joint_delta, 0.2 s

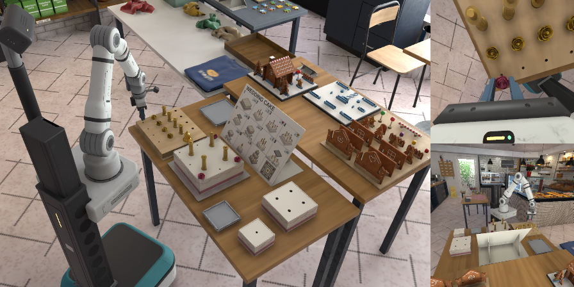R joints -19 26 125 0 29 57, 460 137 78, 1 0 -100, -62 -79 -1, 29. Torso joints 495. Base. Camera -712 -1073 1330, 63 41 -66, 55 -84 1

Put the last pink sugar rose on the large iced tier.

R518466512501523481493
